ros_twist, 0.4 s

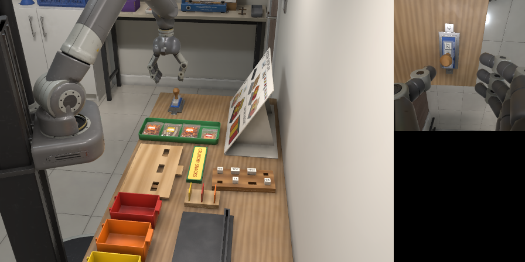R 470 426 926, 1 0 -100, -92 39 -1, 71, tips 0 -53 177, 30 42 178, 0 41 178, -30 42 178. Camera 151 -1138 1603, 24 83 -51, 96 -27 0

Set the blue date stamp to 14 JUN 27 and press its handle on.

twist: {linear: {x: -0.041, y: -0.039, z: 0.115}, angular: {x: 0.00, y: 0.00, z: 0.00}}
gripper: {position: 0.064}
thumb: {thumb_x: 0.000, thumb_y: 0.016, thumb_z: -0.001}
index: {index_x: 0.000, index_y: 0.000, index_z: 0.000}
middle: {middle_x: 0.000, middle_y: 0.000, middle_z: 0.000}
ring: {ring_x: 0.000, ring_y: 0.000, ring_z: 0.000}
